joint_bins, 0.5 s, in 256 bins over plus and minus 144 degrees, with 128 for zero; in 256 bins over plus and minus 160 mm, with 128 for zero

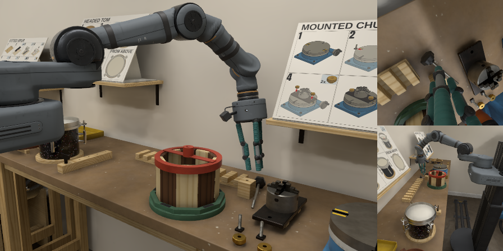R joints 18 8 67 62 -34 60 -46, 619 -321 86, -9 -22 -97, 28 -94 19, 28. Torso joints 877. Base. Camera -251 -704 414, 79 58 -22, 59 -81 1

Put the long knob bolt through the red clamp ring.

128 128 131 126 128 128 128 56 128 128 128 128
